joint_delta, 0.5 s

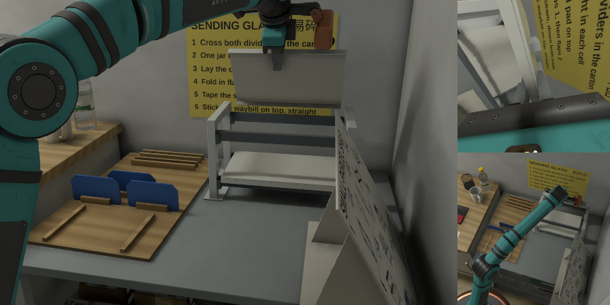R joints 2 16 66 16 70 59, 916 28 330, 48 24 -84, 75 39 54, 15. Base. Camera 33 -552 509, 71 60 -36, 64 -77 -2

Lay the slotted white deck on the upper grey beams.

R519443651607323408485 B500500500
